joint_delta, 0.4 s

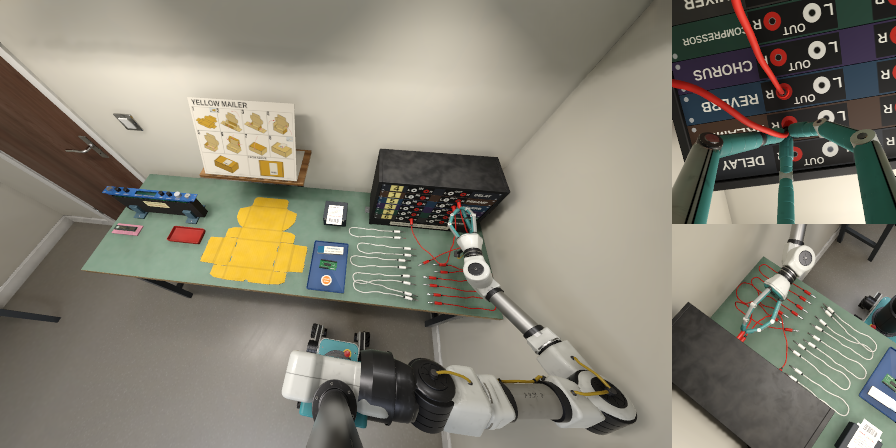R joints 53 87 -77 112 -40 -30 75, 670 -432 1083, 99 0 -12, 7 77 63, 1, tips 0 -4 199, 12 5 198, -2 4 199. Torso joints 352. Base. Camera 66 -1 1862, 50 9 -86, 16 -99 -1

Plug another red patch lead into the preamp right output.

R508469506473521506475506t500515495i482492495m515489492 B500500500
